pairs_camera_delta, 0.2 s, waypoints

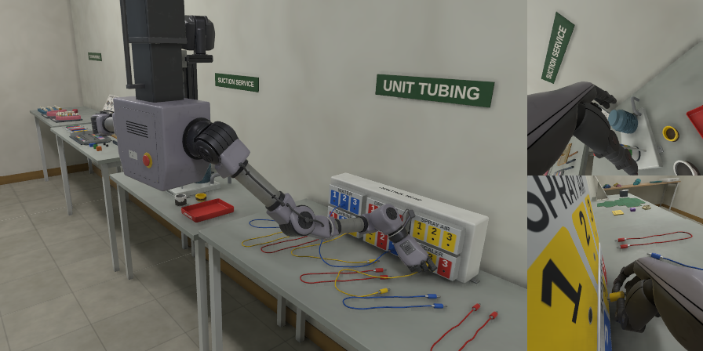R 546 308 1352, 53 68 51, 25 44 -86, 0, tips 8 44 105, 22 60 110, 5 45 63, -12 43 57, -28 40 51. L -347 -182 1973, -19 80 57, -59 37 -72, 96, tips 15 12 123, 26 -105 124, 5 -106 125, -16 -106 122, -40 -102 103. Base. Camera 730, 1 -95 -31

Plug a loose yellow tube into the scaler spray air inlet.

R: position x=+10 y=-12 z=+13 rotation rx=+1.4 ry=+0.1 rz=-1.3 grip=+1 thumb thumb_x=+14 thumb_y=+23 thumb_z=-19 index index_x=-3 index_y=-33 index_z=-26 middle middle_x=+0 middle_y=+0 middle_z=+0 ring ring_x=+0 ring_y=+0 ring_z=+0 little little_x=+0 little_y=+0 little_z=+0 | L: position x=-1 y=+0 z=+0 rotation rx=-0.5 ry=+0.4 rz=-0.3 | base forward=+0 left=+0 turn_left=+0.0
